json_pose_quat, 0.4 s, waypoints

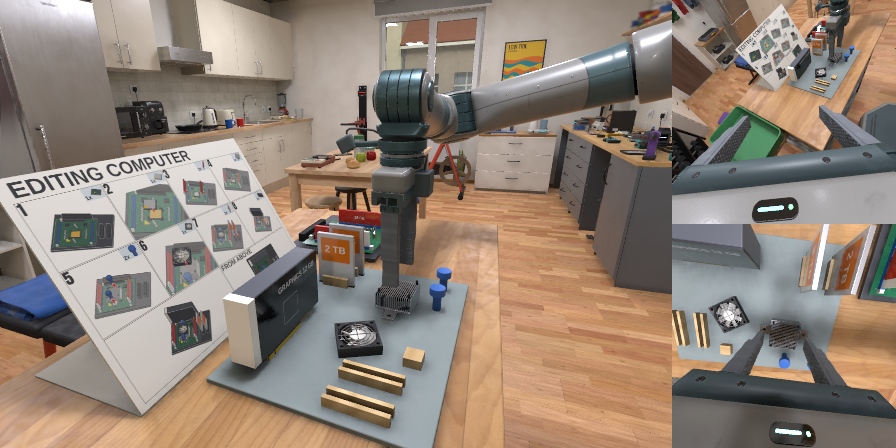R 561 -70 77, 0 0 -100, -27 -96 0, 74. L 554 482 329, 48 -62 -62, -86 -47 -19, 128. Base. Camera 552 478 337, 19 -93 -32, -98 -19 -3
{"right": {"position": [0.561, -0.070, 0.077], "rotation": [0.001, 0.991, -0.134, 0.000], "gripper": 0.074}, "left": {"position": [0.554, 0.482, 0.329], "rotation": [0.143, 0.751, -0.494, 0.414], "gripper": 0.128}, "base": [0.000, 0.000, 0.000]}

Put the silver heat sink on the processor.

{"right": {"position": [0.561, -0.069, 0.040], "rotation": [0.001, 0.991, -0.135, 0.000]}, "left": {"rotation": [0.142, 0.751, -0.494, 0.415]}}
